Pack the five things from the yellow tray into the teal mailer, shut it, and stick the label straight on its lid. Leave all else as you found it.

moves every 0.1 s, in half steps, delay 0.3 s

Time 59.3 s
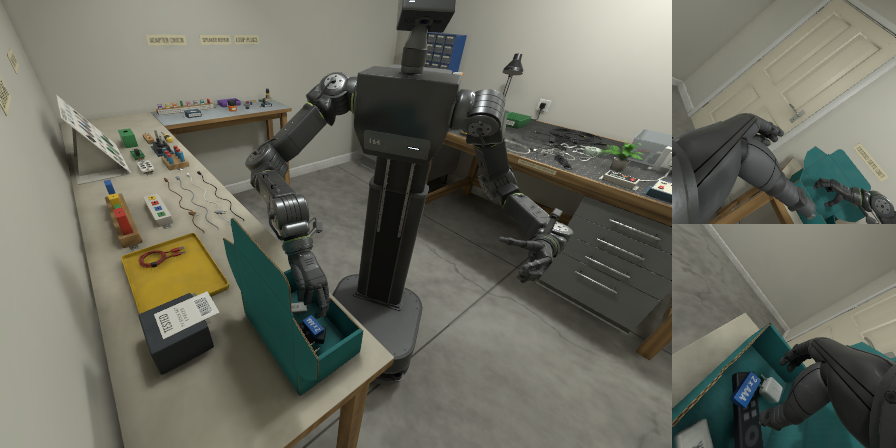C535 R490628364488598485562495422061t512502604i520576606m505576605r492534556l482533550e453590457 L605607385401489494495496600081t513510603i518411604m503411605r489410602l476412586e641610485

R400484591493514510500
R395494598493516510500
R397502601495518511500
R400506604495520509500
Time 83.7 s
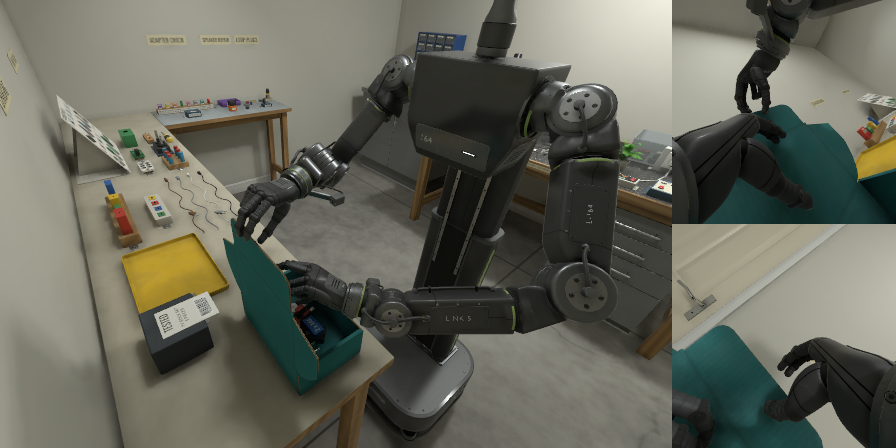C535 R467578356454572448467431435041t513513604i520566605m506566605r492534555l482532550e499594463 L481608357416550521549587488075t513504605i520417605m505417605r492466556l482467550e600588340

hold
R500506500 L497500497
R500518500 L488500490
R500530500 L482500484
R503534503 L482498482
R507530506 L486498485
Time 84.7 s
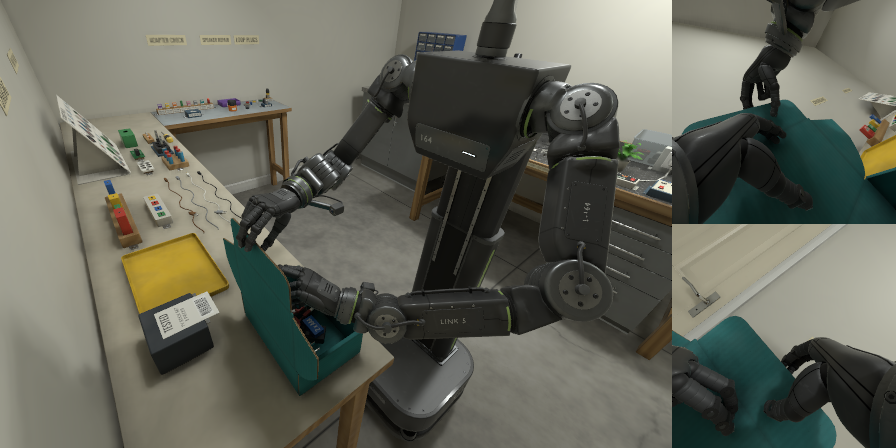C535 R467584356454572448467431435041t513513604i520566605m506566605r492534555l482532550e501595464 L477608354416550521549587488075t513504605i520417605m505417605r492466556l482467550e597587339

R532510526i500498500e515512527
R532516526498498501500e521514529
R532520526497500503500i500496500e527518529
R530528524495500503500i500494500e533520529 L503504503m497498501
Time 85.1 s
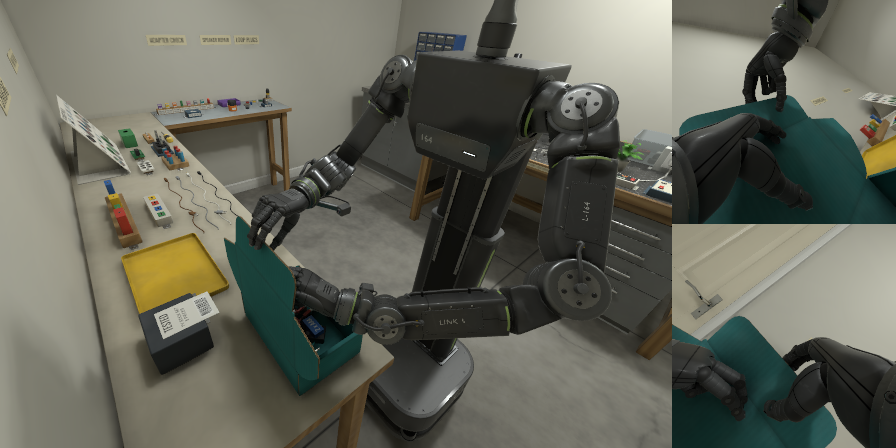C535 R471585359454571446468430436042t513513604i520568605m506566605r492534555l482532550e504598467 L477608353416550521548587488075t513504605i520417605m506418605r492466556l482467550e596587339

R529536521494502500500i500493500e539522529 L519514508
R524542518492502498500i500492500e544524526 L541524508500496500500
R519548514492502498500i500491500 L572532509501490498500m497499500
R514552510492502498500i500490500 L596528501501484498500m498500500
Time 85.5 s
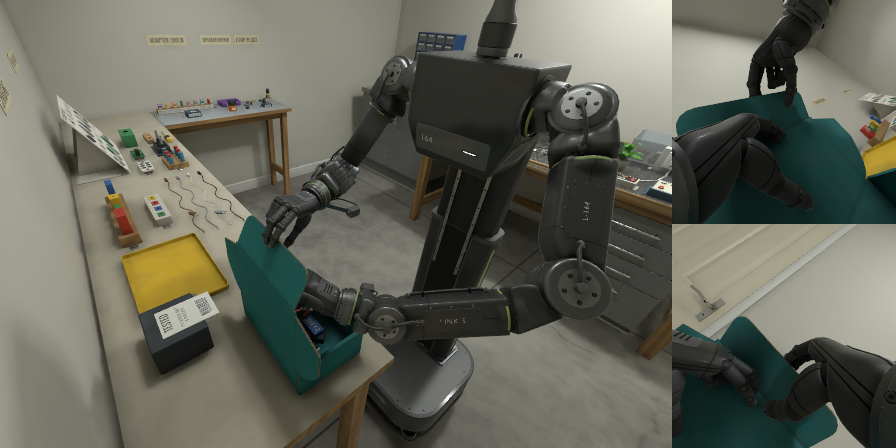C535 R477588363453569445469428438043t513513604i520570605m505566605r492534555l482532550e508600472 L478608354416550521548587488075t513504605i520417605m507417605r492466556l482467550e596587339

R507560504490504497500i500489499m500498500 L610514489500476500500m501501500
R500560500491504495500i500487499m500496500r499500501 L606496467500468500500
R497558497491504495500i499489499 L591480446500462500500
R493552496493504496500i499491499 L567466424501460498500
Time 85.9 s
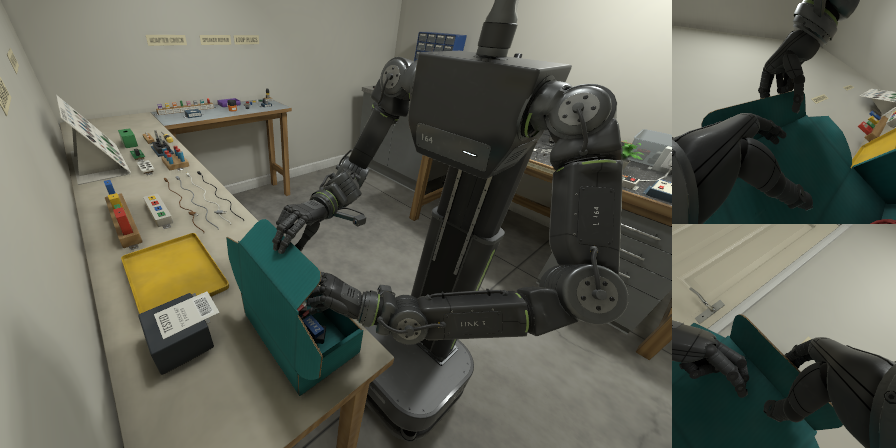C535 R480594365452565441467425443044t513513604i520570606m505568605r492534555l482532550e516604476 L490613355415550516549587491076t513504605i520417605m504416606r492466556l482467550e606591342

R492546493493504496500i499493499 L534454402500458494500
R488546492495504496500m500495499 L508446381501456490500
R488538490495504496500 L492444372502454488500
R488528490497504497500i500498500m499494499 L490452388502458488500
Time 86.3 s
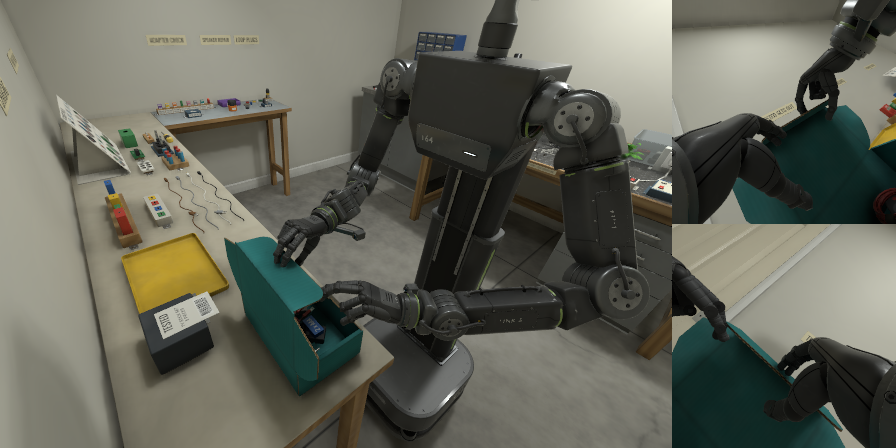C535 R480602365452563438465422448042t513513604i520565605m505569606r491533556l482532550e525607475 L504610344414551498551586502073t513504605i520418606m506420606r492466556l482467550e625596350

Ri500505501m499493499 L495468427
R496510499i500507501m500492499
Ri500506500
Rm500494499
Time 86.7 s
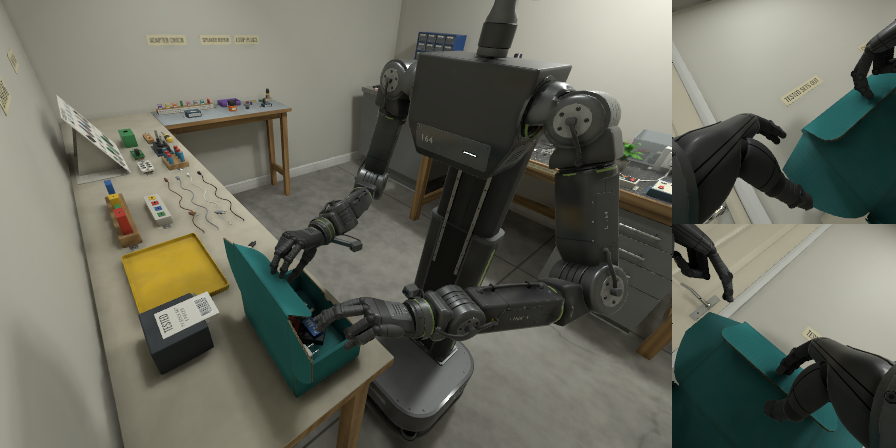C535 R478607363452561437463421451038t513513604i520558605m505568605r491533556l482532550e532609472 L503602324420557479555582515075t513504605i520417605m505417606r492466556l482467550e623600355

Ri500502500
hold
Rm500497500
L498498501
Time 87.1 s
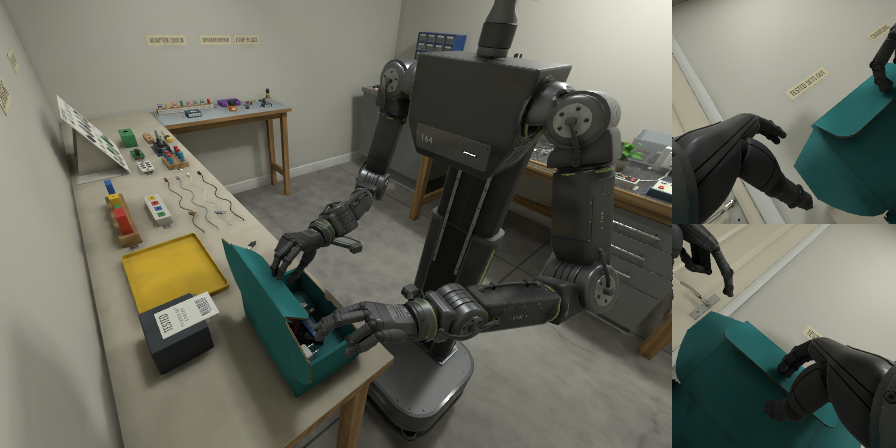C535 R478608363452561438463421451039t513513604i520565605m505564604r491533556l482532550e533609472 L503601321422557476555582517075t513504605i520417605m505417606r492466556l482467550e621601357

Rm500498500 L495498503
hold
Rm499499501
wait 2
Rm500498500
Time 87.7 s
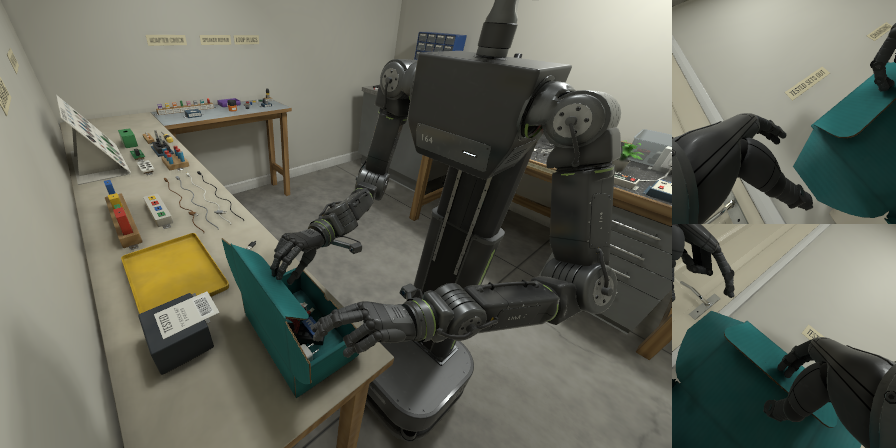C535 R478608363452561438463421451040t513513604i520566605m505564605r491533556l482532550e533609472 L503601322422557476555582517075t513504605i520417605m505417606r492466556l482467550e620601357

R504496507502500501500t500495500i500505500m500504500 L499498496500496500500
R518486518504498501500t500490500i500510500m500511500 L495498482500490500500
R534478533508496502500t500485500i500515500m500518499 L490498470500484500500
R549474546508494502500t500487500i500512500m500519499e485494558 L487496461500480500500
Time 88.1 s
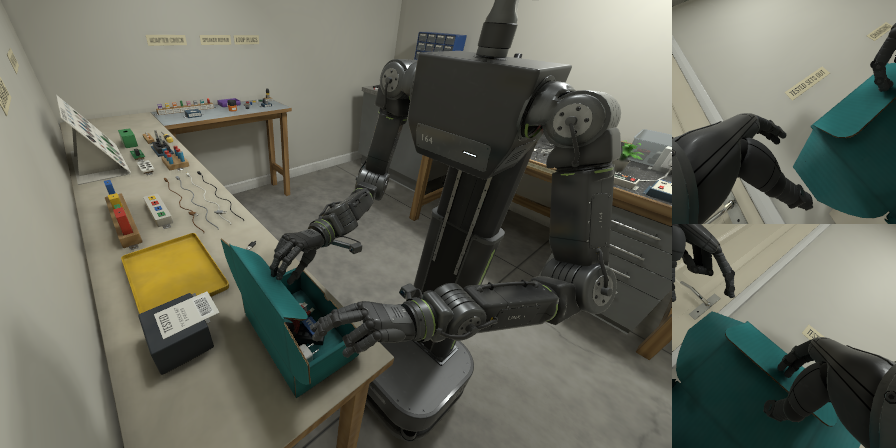C535 R478608363452561438463421451040t513513604i520566605m505565606r491533556l482532550e533609472 L503601322422557476555582517075t513504605i520417605m505417606r492466556l482467550e620601357

R542474563506496502500m501514498e490492570 L483496459500480500500
R513478581501500502500i500503500m501504500e490488581 L479494460500480500500
R476480593498504501500m500497500e487484586 L471496464500484500500
R444482598493506502500m500495501 L463496470
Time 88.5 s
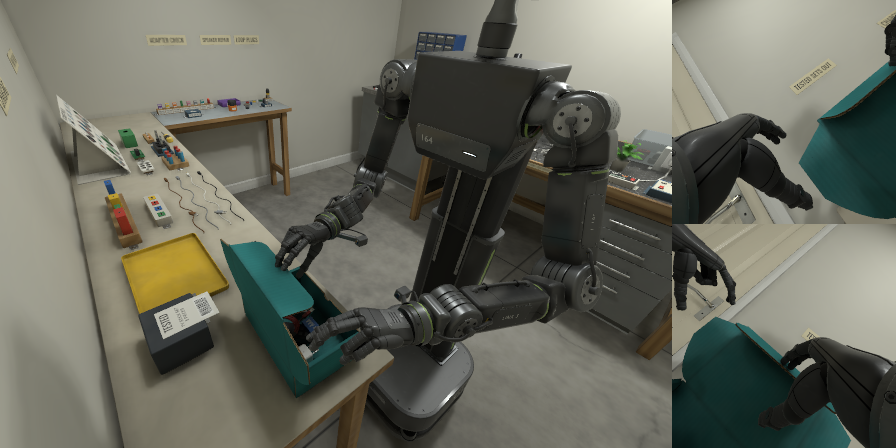C535 R482605367452563439464422448071t513499605i520581605m505583605r491533556l482532550e531609477 L501600317424557470553582521075t513504605i520417605m505417606r492466556l482467550e616603361

R421484597491506502500i500499500m500495501 L459498475498494499500
R412486593491508502500 L459498477
R404488584491508502500m500497500 L465498483
R394490567493508502500m500499500
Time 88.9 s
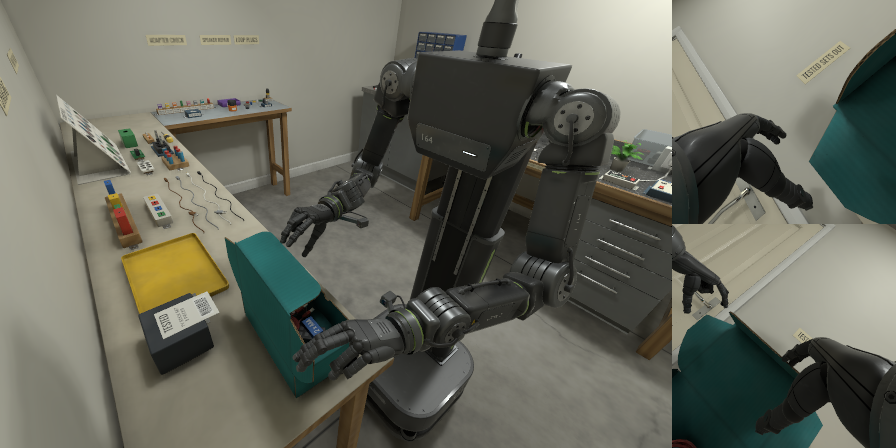C535 R481602381451562439465422449077t512495604i520584605m505586605r491533556l482532550e530606491 L497600310426557464551582526075t513504605i520417605m505417606r492466556l482467550e607604364

R387492541493506502500 L492498498
R383494513m500501500
R384498488
R388502471
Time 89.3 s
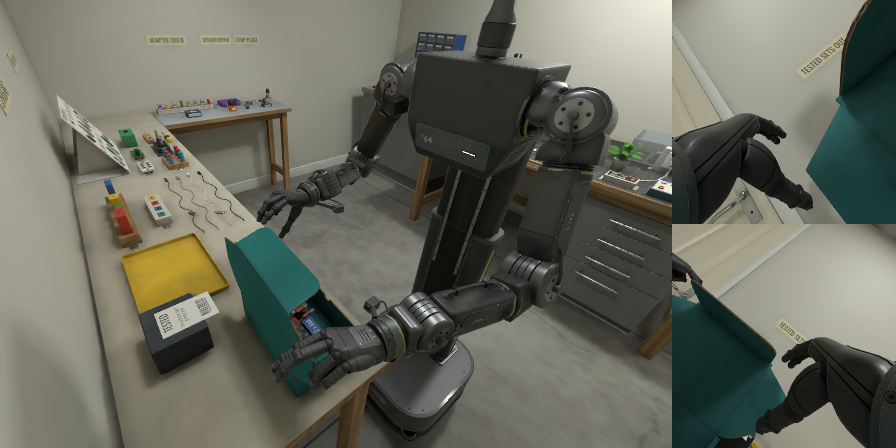C535 R465600395448559438463419454075t512495604i520583605m505582605r491533556l482532550e526602502 L490600307427557462551582526075t513504605i520417605m505417606r492466556l482467550e600603362

R397502459500502500500
R413500449
R431498446
R451498448
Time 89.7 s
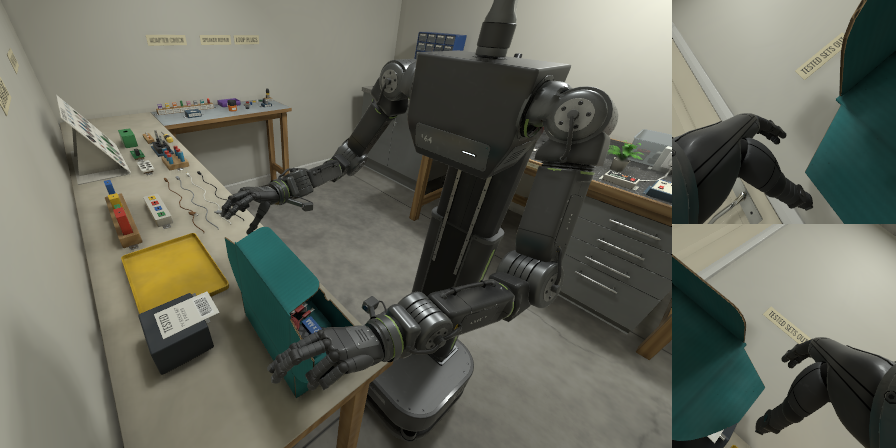C535 R445600395447557437463418456075t512495604i520583605m506583605r491533556l482532550e514599497 L490600307427557462551582526075t513504605i520417605m505417606r492466556l482467550e600603362

R468498459
R487498475
hold
hold
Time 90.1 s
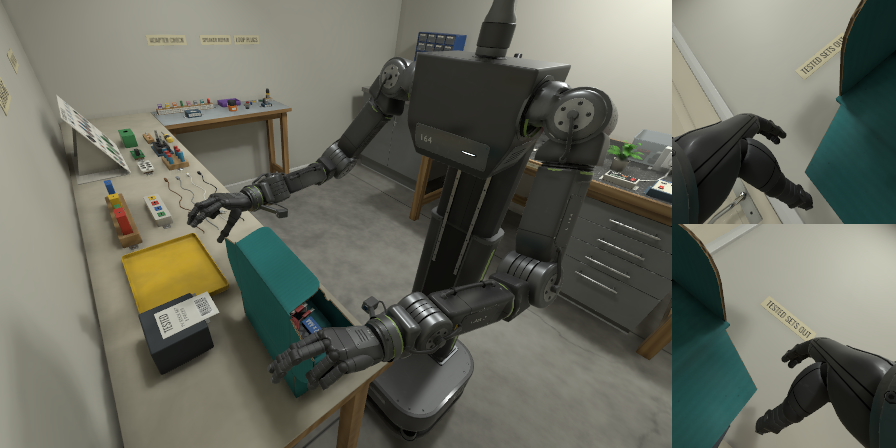C535 R432600387447557438463418457075t512495604i520583605m506583605r491533556l482532550e505597487 L490600307427557462551582526075t513504605i520417605m505417606r492466556l482467550e600603362

hold
L502498501
hold
hold
